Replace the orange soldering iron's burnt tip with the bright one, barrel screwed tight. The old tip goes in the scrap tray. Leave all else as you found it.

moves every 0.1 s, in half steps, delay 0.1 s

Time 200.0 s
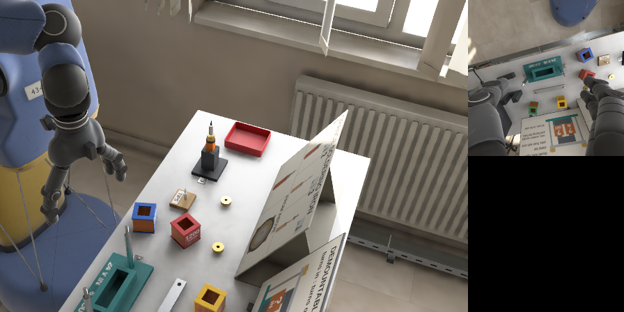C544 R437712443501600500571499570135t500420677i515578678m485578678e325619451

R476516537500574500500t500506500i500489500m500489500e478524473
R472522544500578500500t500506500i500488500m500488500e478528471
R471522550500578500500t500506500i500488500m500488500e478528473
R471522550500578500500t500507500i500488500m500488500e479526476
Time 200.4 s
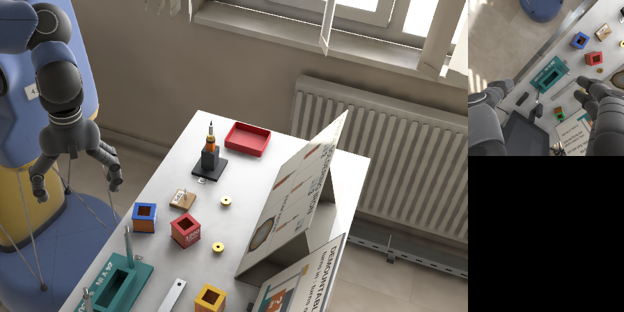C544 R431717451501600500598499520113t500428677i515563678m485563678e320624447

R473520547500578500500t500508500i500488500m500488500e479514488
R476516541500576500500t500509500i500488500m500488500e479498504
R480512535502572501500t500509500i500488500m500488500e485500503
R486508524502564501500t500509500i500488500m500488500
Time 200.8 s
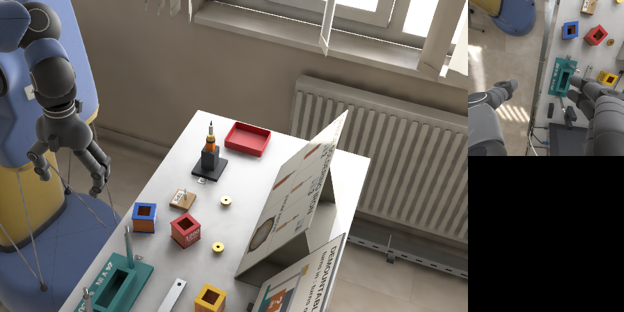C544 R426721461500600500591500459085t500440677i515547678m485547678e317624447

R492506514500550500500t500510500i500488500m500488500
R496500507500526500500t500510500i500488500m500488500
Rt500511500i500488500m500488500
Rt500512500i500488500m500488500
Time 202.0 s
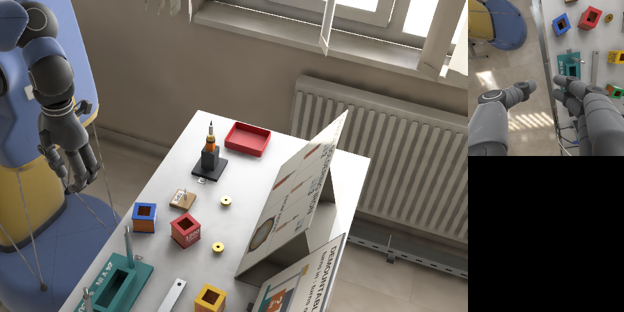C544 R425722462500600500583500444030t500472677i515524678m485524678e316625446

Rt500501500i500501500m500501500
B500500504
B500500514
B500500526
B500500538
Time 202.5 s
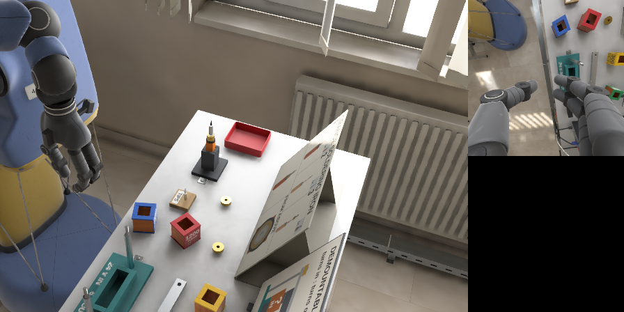C544 R431722465500600500585500447029t500473676i515525678m485525678e322625445

B500500549
B500500558
B500500566
B500500573
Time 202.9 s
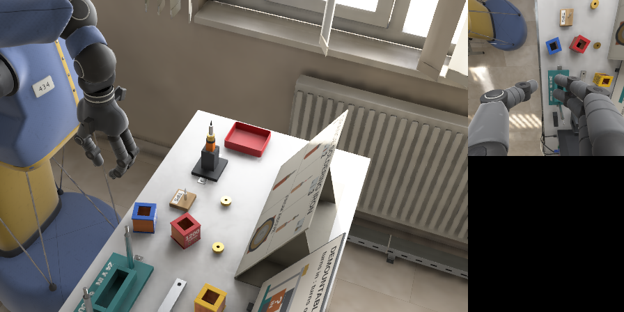C544 R452722480500600500593500463029t500473676i515525678m485525678e349625443

B500500576
B500500577
B500500577
B500500574
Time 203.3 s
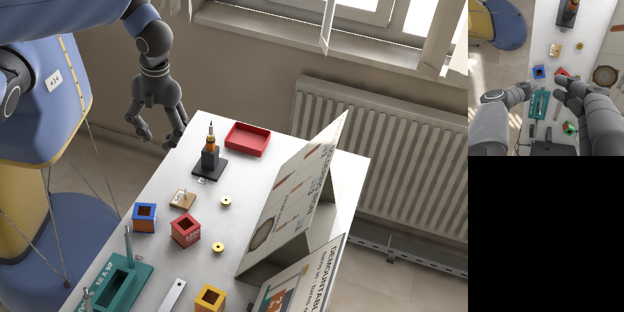C544 R477722507500600500599500485029t500473676i515525678m485525678e385625447

B500500568
B500500561
B500500552
B500500542
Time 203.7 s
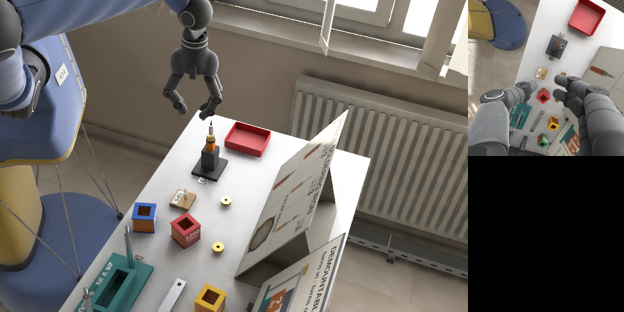C544 R491722530500600500600500502029t500473676i515525678m485525678e413625456

B500500530
B500500518
hold
hold
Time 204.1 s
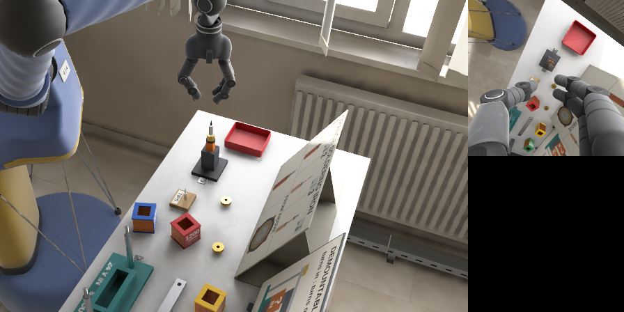C544 R496722541500600500600500510029t500473676i515525678m485525678e422625460

hold
hold
R501510505500502500500
R504526509500506500500
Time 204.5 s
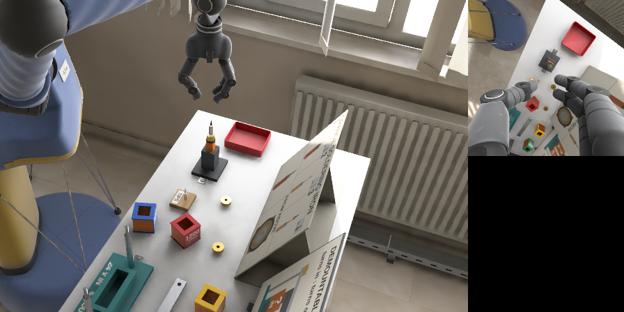C544 R496723541500600500600500509029t500473676i515525678m485525678e422625460

R506548513500510500500
R508568514500510500500
R506582510501510498500
R501588505501510498500
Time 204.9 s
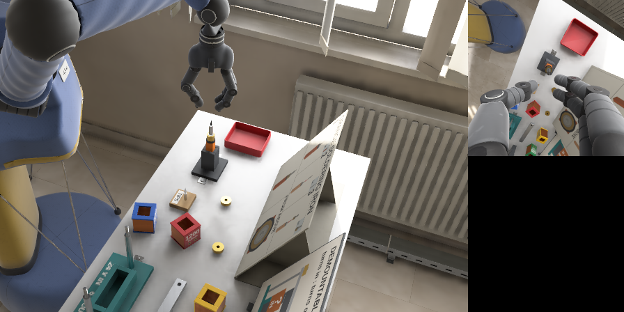C544 R498735543499600499600501503029t500473676i515525678m485525678e430630460

R496584502501508498500e540544479
R495572501501506498500e536542482
R496556502
R496544502
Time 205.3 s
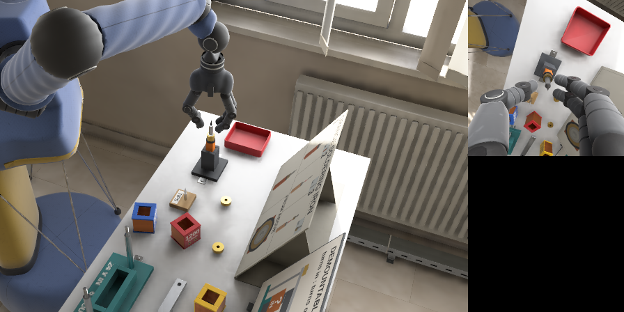C544 R498752544500600500600500497029t500473676i515525678m485525678e438636457

R496528502
R499516502
R499506502
hold
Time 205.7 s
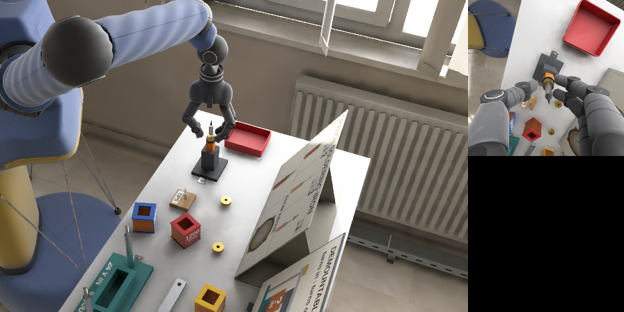C544 R498759544500600500600500497029t500473676i515525678m485525678e440638457

R497498501
hold
Rt500504500i500497500m500497500
Rt500505500i500496500m500496500
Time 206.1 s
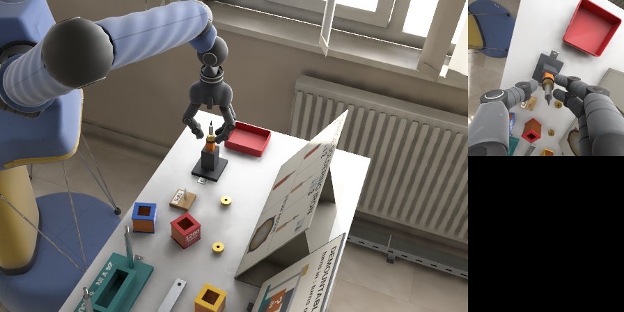C544 R498759544500600500600500497029t500474676i515525678m485525678e440639457

Rt500505500
Rt500505500i500496500m500496500
Rt500505500i500496500m500496500
Rt500505500i500496500m500496500
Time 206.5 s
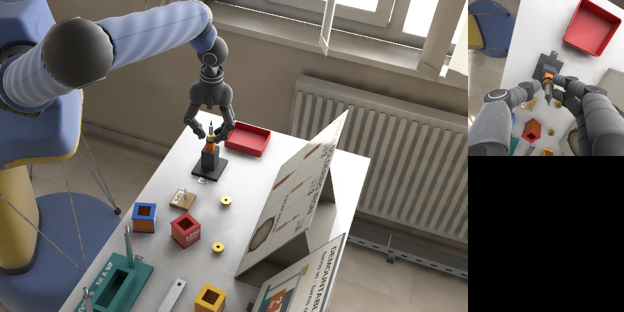C544 R498759544500600500600500497017t500480676i515520678m485520678e440639457

Rt500505500i500496500m500496500
Rt500505500i500496500m500496500
Rt500501500i500501500m500501500
Rt500509496i500494498m500494498
Rt500517492i500487495m500487495
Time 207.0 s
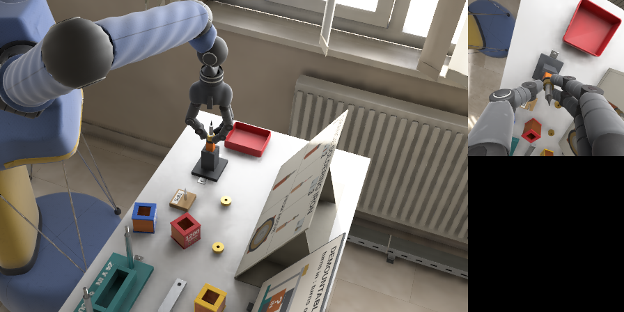C544 R498759544500600500600500497010t500485677i515517678m485517678e440638457

Rt500523488i500482492m500482492
hold
R498496503500492500500t500522489i500482493m500482493
R498496503500484500500i500483493m500483493
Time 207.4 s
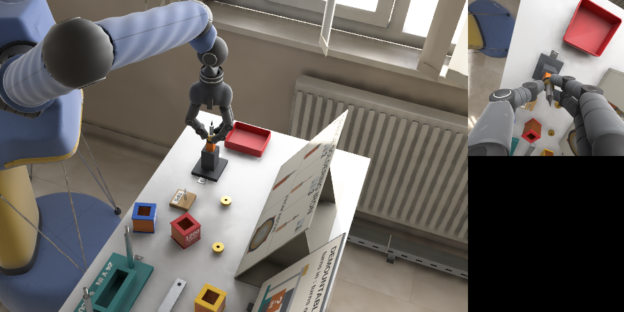C544 R498759544500600500600500499007t500486676i515515677m485515677e440638457

R497496501500474500500
R497496501500464500500
R497496501500452500500
R500496500500440500500e499504497
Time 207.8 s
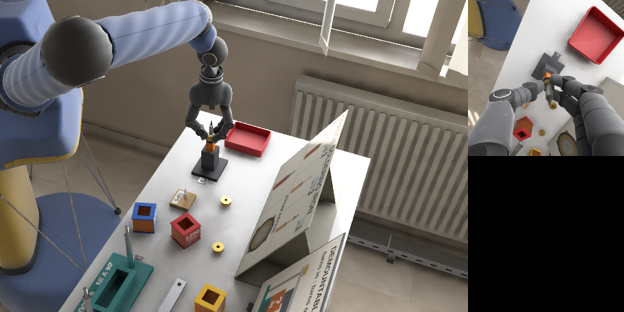C544 R498759543500600500598500520007t500486676i515516677m485514677e439637457

R500496500500422500500
R500496500500410500500
R502496501500404500500
R502496501499404502500e500498500
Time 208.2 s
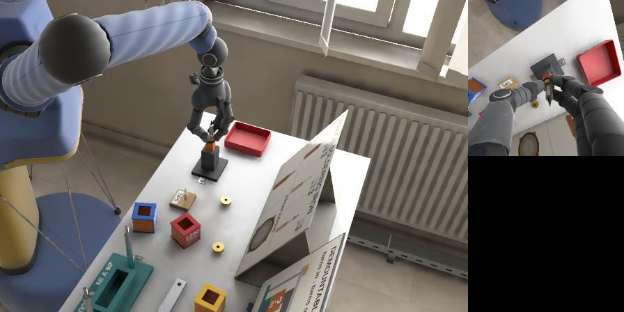C544 R498759543500600500570500572007t500486676i515515677m485515677e438636458

R500496500499404502500
R502496501500404500500
R501496503500404500500
R501496503500404500500
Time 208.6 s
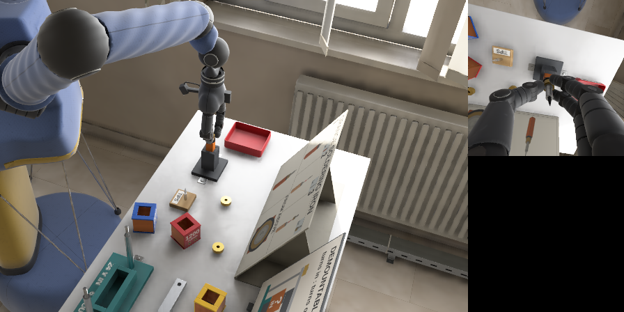C544 R499759543500600500496500600007t500486676i515515677m485515677e438634460

R501496503500404500500e501496503
R501496503500404500500
R500496504500404500500
R500496504500404500500
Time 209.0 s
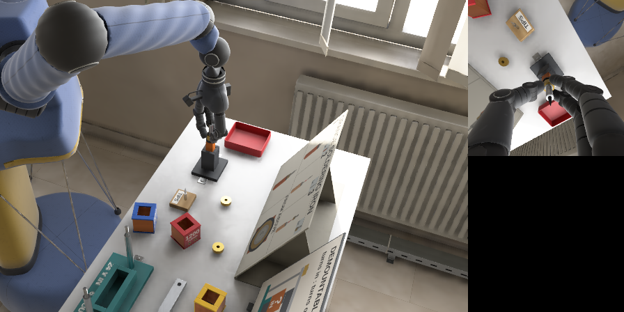C544 R500759543500600500437500578006t500486676i515515677m485515677e437632461

R500496504499404502500e500496504
R500496504499404502500
R497498505500404500500
R497496505502404501500
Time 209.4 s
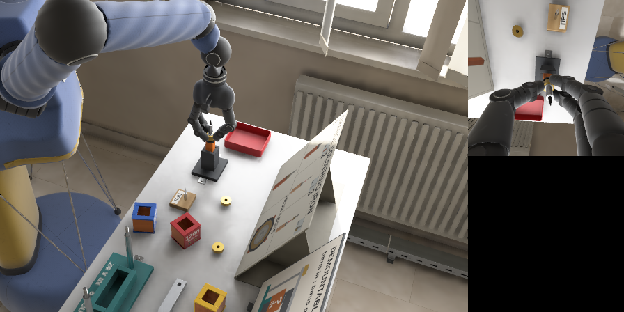C544 R500759543500600500401500517006t500486676i515515677m485515677e436630464

R497496505502404501500
R497496505500404500500
R495496504500404500500e497494505
R495496504500404500500
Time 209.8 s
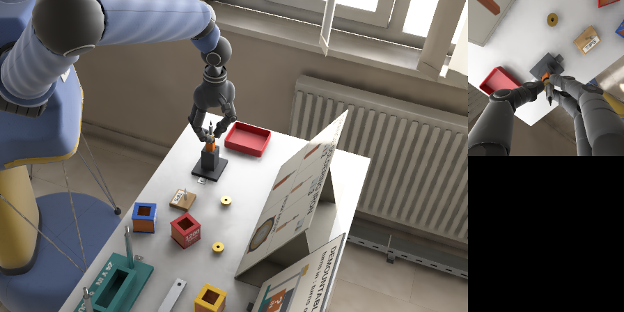C544 R500759544500600500415500447006t500486676i515515677m485515677e435627467

R495496504500404500500
R494496503500404500500
R494496503502404501500e496496500
R495496501502404501500
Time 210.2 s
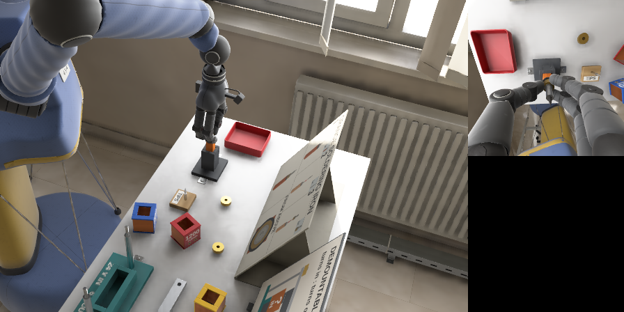C544 R499759545500600500472500404006t500486676i515515677m485515677e434624469

R495496501500404500500
R495496501500404500500
R493496500500404500500
R496496500502404501500e493498500
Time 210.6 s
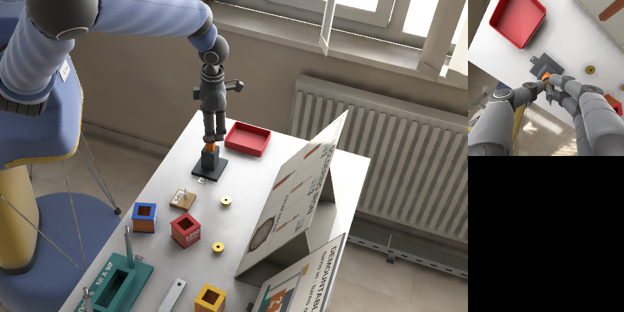C544 R499759545500600500542500409006t500486676i515515677m485515677e432622471

R496496500501404503500
R497498498500414500500
R497496501500448500500
R497496501500482500500
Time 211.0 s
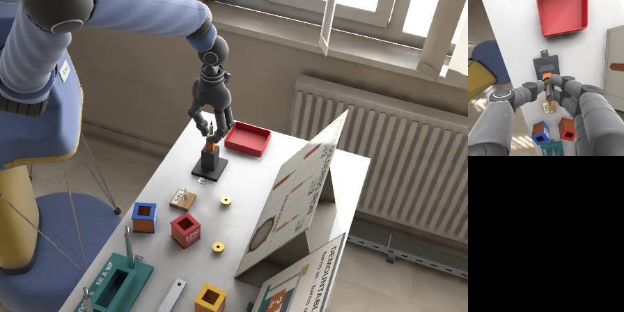C544 R498759544500600500589500454006t500486676i515515677m485515677e430620472

hold
hold
hold
hold
R498496503
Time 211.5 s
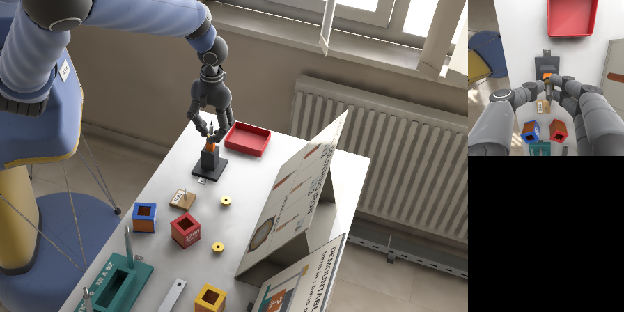C544 R498759544500600500590500456006t500486676i515515677m485515677e430620472

hold
R498496503
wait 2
R499496502500502500500t500515493i500488495m500488495e510516483
R501496503500504500500t500504498i500496499m500496499e514524476
R500498500500510500500t500499500i500501500m500501500e514526476
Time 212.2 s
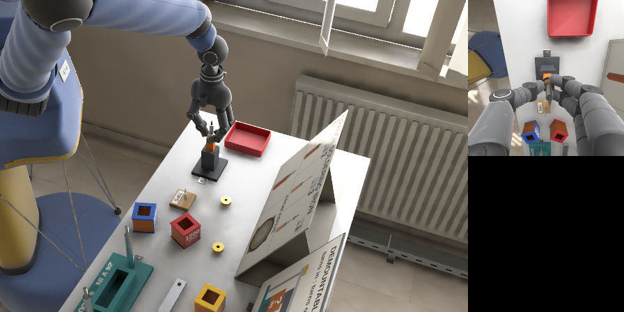C544 R499758544500600500589500455008t500485676i515515677m485515677e432622470

R499498502500520500500t500498500i500502500m500502500e517532471
R498496503498548499500t500498500i500504500m500503500e534560450
R501496503498574499500t500496500i500505500m500504500e535560451
R501498503500590500500t500494500i500506500m500505500
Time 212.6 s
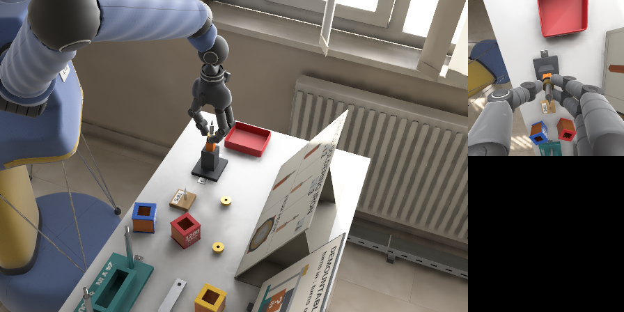C544 R499758544500600500575500433014t500482676i515518677m485519678e437632462

R498498503500594500500t500493500i500504500
R498498503498596499500t500496500i500501500m500502500e508514491
R501496503498596499500t500499500
R502498501498596499500
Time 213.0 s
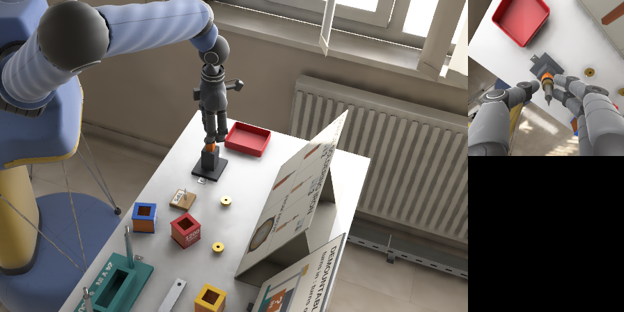C544 R499758545500600500513500401025t500476676i515523677m485522678e439634461

R500498500498598499500e508518486
R499498502499598497500
R499498502501596498500
R499496502500596500500
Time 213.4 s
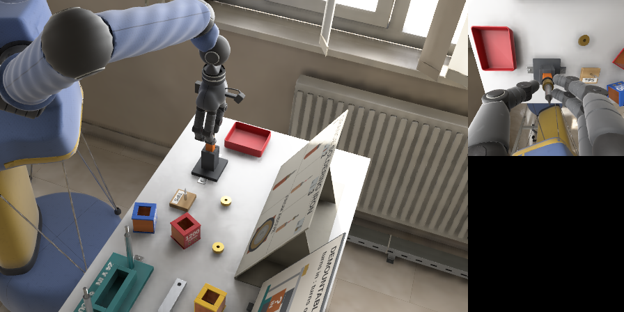C544 R500759544500600500443500418024t500476676i515522677m485522678e440636459

R500496500498596499500e509514489
R500496500498596499500
R498498499500596500500
R497498501500596500500e504516489
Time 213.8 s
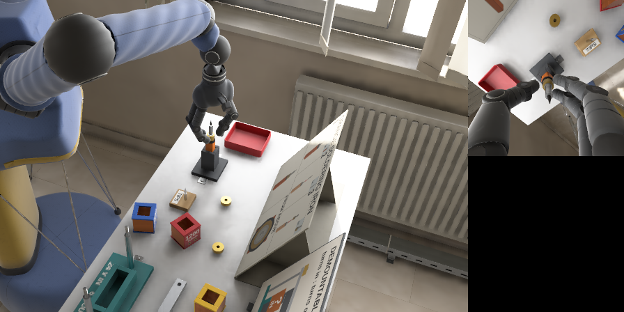C544 R500758544500600500403500476024t500476676i515522677m485522678e441638458

R497498501498596499500
R498498499498596499500e506516490
R497496501498596499500
R496496500500596500500
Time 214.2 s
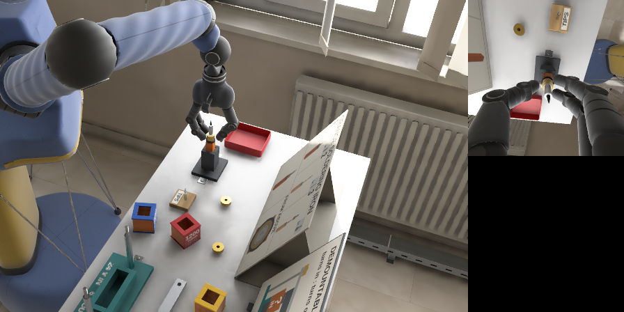C544 R500758544500600500416500554024t500476676i515522677m485522678e442640457

R496496500498596499500e505516487
R496498500498598499500
R496498502500596500500
R496498502501596498500
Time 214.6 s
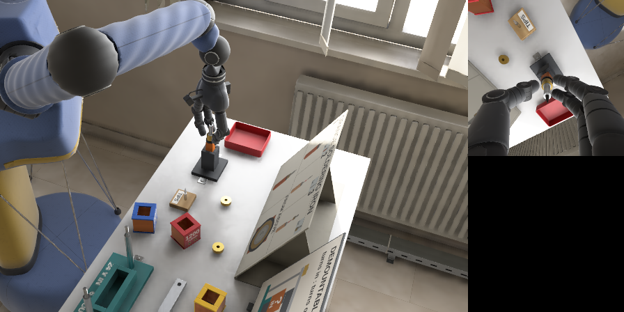C544 R499758543500600500465500594024t500476676i515522677m485522678e442642455

R496498502499596497500e504516489
R495498501498596499500
R496498502500596500500
R496496502500598500500e504514489
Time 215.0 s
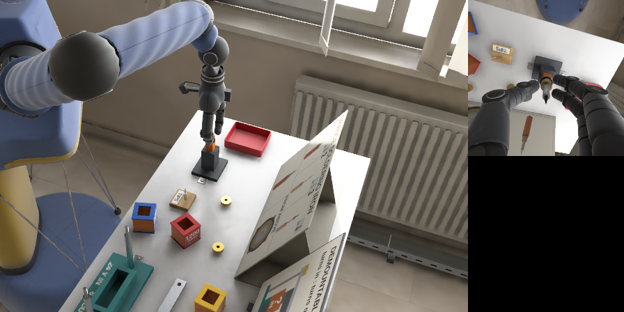C544 R499759543500600500536500593024t500476676i515522677m485522678e443643454

R496496502500598500500
R496498502500596500500
R497498505498596499500e508514491
R497496505498596499500
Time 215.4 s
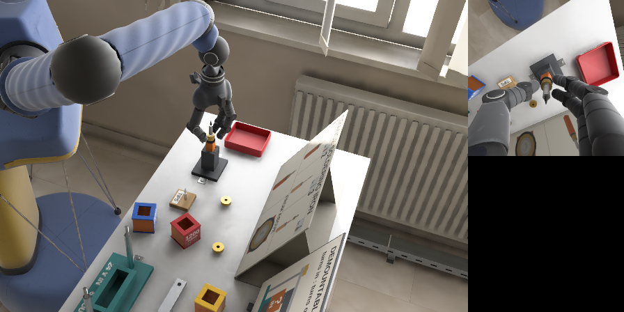C544 R499758543500600500589500546024t500476676i515522677m485522678e444645453

R498498503500588500500
R496498502501552498500
hold
R497496501500502500500
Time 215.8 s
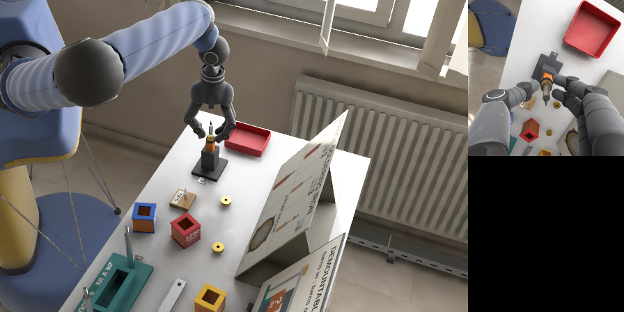C544 R499758544500600500600500497024t500476676i515522677m485522678e444646453

hold
Rt500504500i500496500m500496500
R496498502498498499500
R495496501498496499500t500504500m500496500
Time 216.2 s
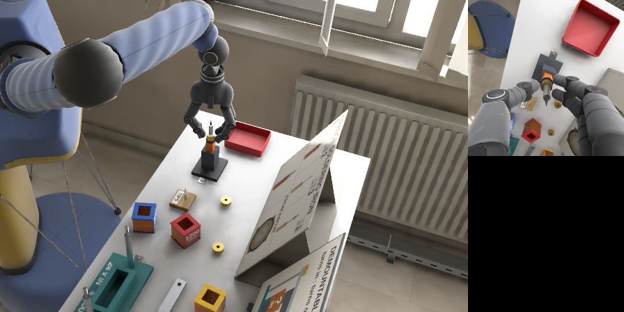C544 R499758544500600500600500497019t500479676i515520677m485520678e444646453

R495496501500494500500t500504500i500496500m500496500
R496498502500494500500t500504500m500496500
R497498501500494500500t500501500i500496500m500501500
R497498501500490500500t500499500i500496501m500501500
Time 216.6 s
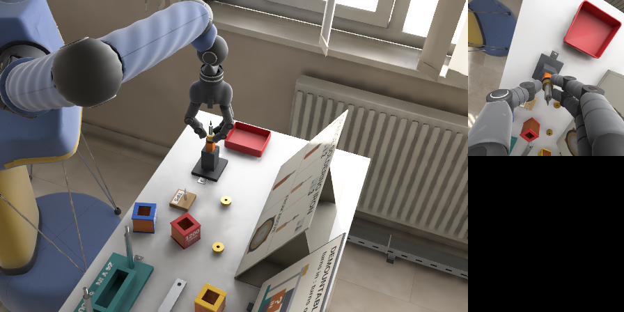C544 R498758544500600500600500501013t500482677i515516678m485518678e444646453

R497498501500484500500
R497498501500476500500i500495500
R497498501500456500500t500501500i500498499m500499500e501508494
R497498501500436500500t500506498i500495498m500496499
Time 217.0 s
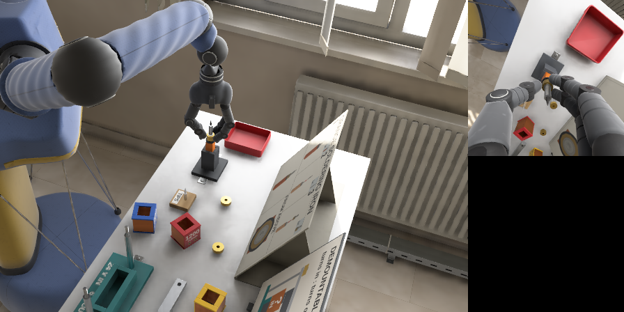C544 R498758544500600500599500516013t500481677i515514679m485519678e444646453

R498498499500422500500t500510497i500493497m500493498e490486506
R498496499500412500500t500511495i500490496m500492497
R500496500500408500500t500512495i500489495m500491497
R500496500499406502500t500513494i500487494m500490496e499498502
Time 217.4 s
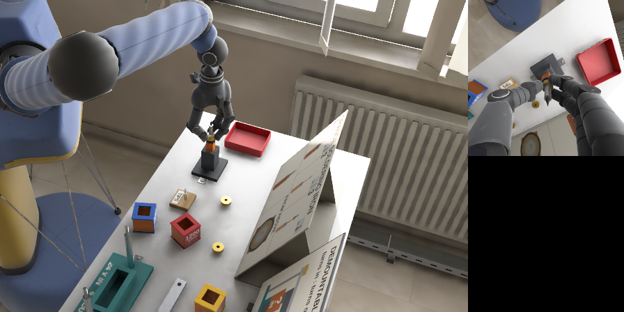C544 R498758543500600500572500570009t500484676i515513678m485516677e442642454

R502496501499406502500t500513494m500490496
R502496501500406500500
R502496501500404500500
R502496501500404500500e498500499
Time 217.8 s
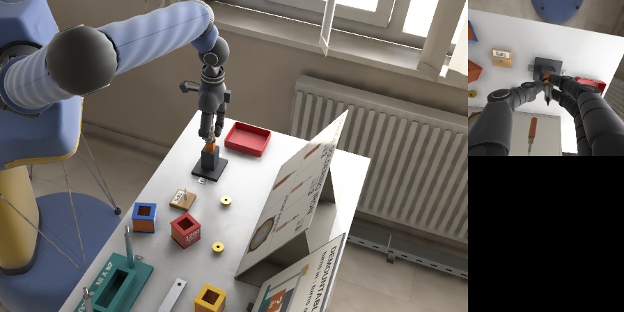C544 R499759543500600500509500600008t500484676i515513678m485515677e441640456

R501496503500404500500
R501496503500404500500
R501496505500402500500e500494504
R501496505500402500500
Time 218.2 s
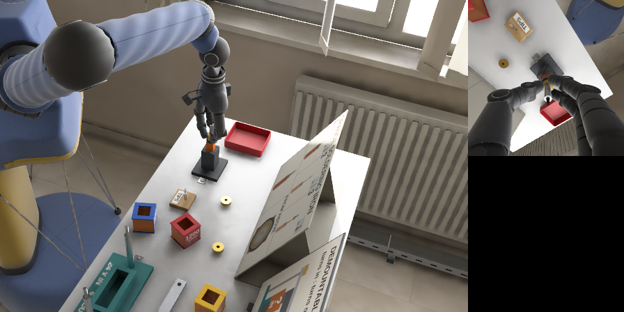C544 R500758543500600500433500574008t500484676i515512678m485515677e440639457

R500496504500404500500
R499496506500404500500e500496504
R499496506500404500500
R499496506500404500500
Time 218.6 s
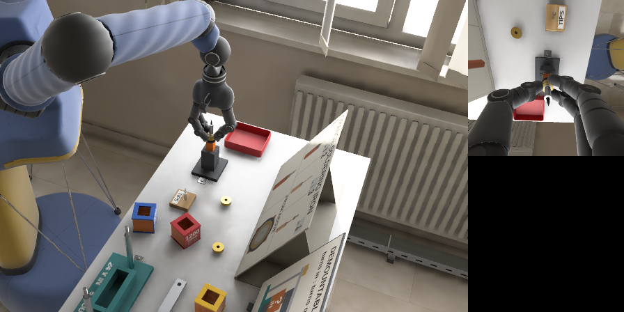C544 R500758543500600500402500520008t500484676i515512678m485515677e440636459

R499496506500404500500e498496503
R496496507500404500500
R496496507502404501500
R496496507502402501500e496496502
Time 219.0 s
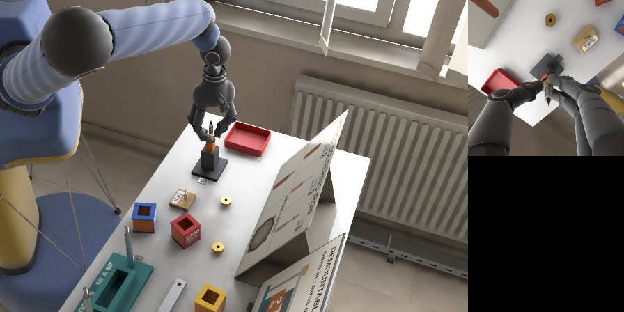C544 R500758544500600500413500450008t500484675i515513678m485515677e439634461

R497496505500402500500e497498501
R495496504500404500500
R494496503500404500500
R494496503502404501500
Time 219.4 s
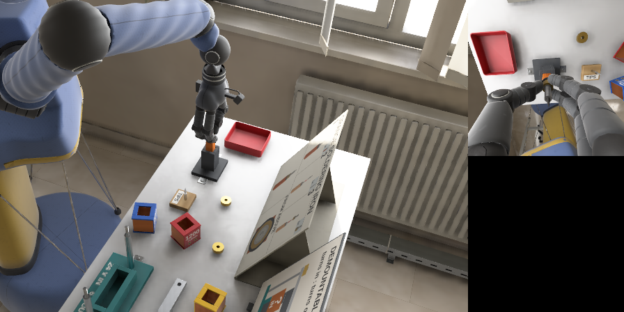C544 R499758545500600500478500403008t500484675i515513678m485515677e438632463

R494496503502404501500e496498500
R493496500500404500500
R493496500500404500500
R493496500502402501500e496498500
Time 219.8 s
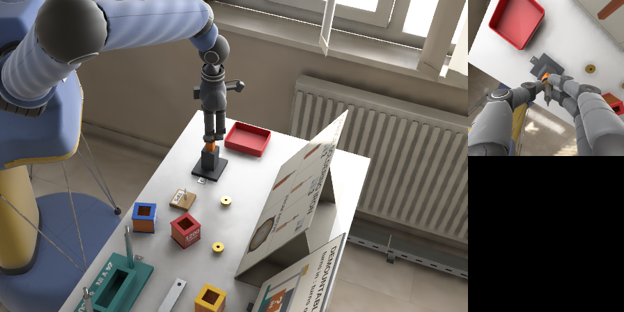C544 R499758545500600500540500408008t500484675i515513678m485515677e436629464

R496496500501402503500
R496496500500410500500
R495496501500444500500e495502497
hold
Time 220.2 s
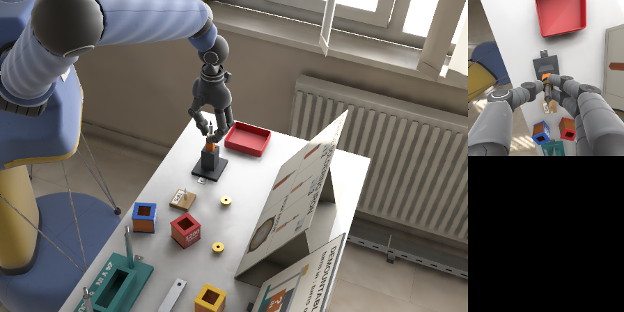C544 R498758544500600500590500455008t500484675i515513678m485515677e435628465

Rt500511496i500490496m500492497
Rt500512495i500488495m500491496
Rt500508497i500493497m500494498
R499496502500502500500t500503499i500497499m500498499e509514489
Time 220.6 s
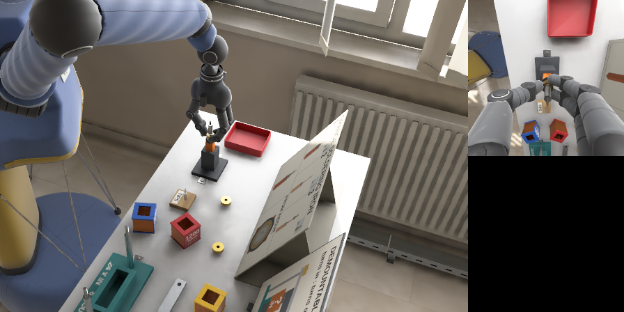C544 R498758544500600500590500456008t500484676i515513678m485516677e435628465

R499496502500504500500t500499500i500501500m500501500e513522482
R500498500500504500500t500498500i500502500m500502500e514524480
R499496502500506500500t500497500i500503500m500503500e511524481
R499496502500510500500t500496500i500504500m500504500e508518486
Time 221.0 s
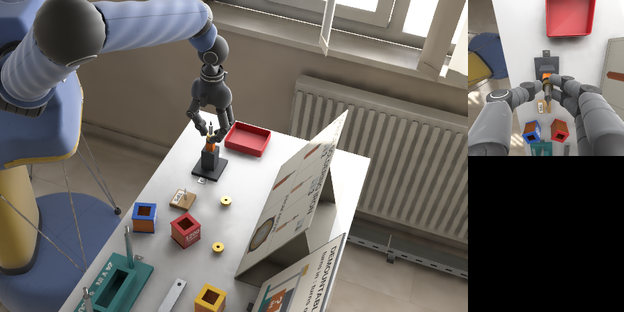C544 R499758544500600500588500452014t500481676i515516678m485519677e437632461

R498498503498520499500e506510494
R498498503498548499500t500499500i500505500m500501500
R498498503500574500500t500499500m500501500
R499496502500588500500t500499500i500503500e498498499
